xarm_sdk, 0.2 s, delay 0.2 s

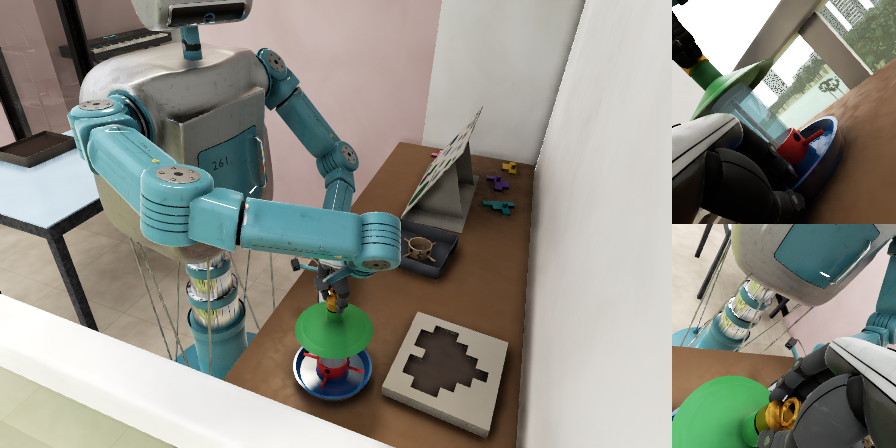R 495 -178 201, 0 -1 -100, -78 63 0, 24, tips 15 28 124, 24 67 125, 7 67 125. L 452 -112 22, 28 -41 -87, -49 72 -50, 0, tips 15 -41 124, 21 -55 126, 4 -57 125. Base. Camera 767 -711 757, -38 74 -55, 88 47 3
right.set_servo_cartesian([494.7, -178.3, 200.7, -179.7, -0.3, -129.1])
right.set_gripper_position(209)
right.move_thumb(14.5, 28.3, 123.9)
right.move_index(23.7, 66.5, 124.6)
right.move_middle(6.7, 67.4, 125.1)
left.set_servo_cartesian([451.7, -112.5, 22.1, -150.2, -0.1, -145.7])
left.set_gripper_position(1)
left.move_thumb(14.9, -40.9, 123.9)
left.move_index(21.3, -55.4, 125.6)
left.move_middle(4.2, -56.7, 124.6)
base.move(0.0, 0.0, 0.0)

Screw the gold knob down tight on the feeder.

right.set_servo_cartesian([494.6, -179.1, 200.7, -179.7, 0.3, -181.2])
right.set_gripper_position(76)
right.move_thumb(15.5, 44.3, 118.9)
right.move_index(22.7, 59.5, 122.6)
right.move_middle(5.7, 57.4, 121.1)
left.set_servo_cartesian([451.5, -112.7, 22.0, -150.2, -0.1, -145.7])
left.set_gripper_position(3)
left.move_thumb(16.7, -62.0, 114.9)
left.move_index(20.0, -40.4, 119.4)
left.move_middle(4.1, -49.5, 121.9)
